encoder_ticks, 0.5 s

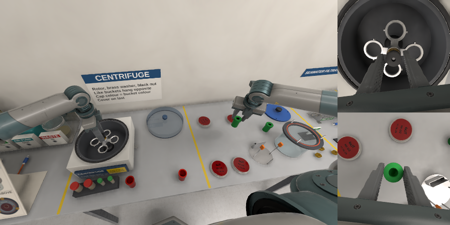R joints 46 84 -61 121 -122 76 83, 490 -547 184, 27 -23 -94, -65 -76 0, 41. L joints 75 35 -86 95 77 -86 -26, 626 179 152, 0 0 -100, 100 7 0, 41. Torso joints 871. Base. Head -18 46. Camera 132 -27 747, 66 -21 -72, -31 -95 0
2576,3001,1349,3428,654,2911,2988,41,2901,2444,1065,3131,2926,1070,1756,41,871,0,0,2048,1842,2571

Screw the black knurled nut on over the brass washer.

2575,3001,1348,3428,654,2910,2988,31,2854,2438,1137,3131,2891,1022,2584,41,871,0,0,2048,1843,2571
